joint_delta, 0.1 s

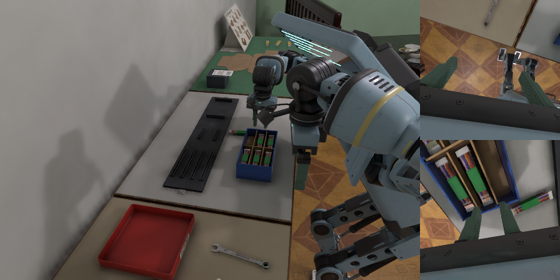R joints 121 50 -79 127 -85 97 2, 412 -196 105, 1 3 -100, 97 -25 0, 33. L joints 44 121 26 120 136 -102 39, 314 357 330, 0 0 -100, 0 -100 0, 110. Torso joints 313. Base. Camera 392 938 781, 17 -82 -55, -98 -18 -4

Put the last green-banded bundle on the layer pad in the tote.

R493518504496492490571500 B500500500
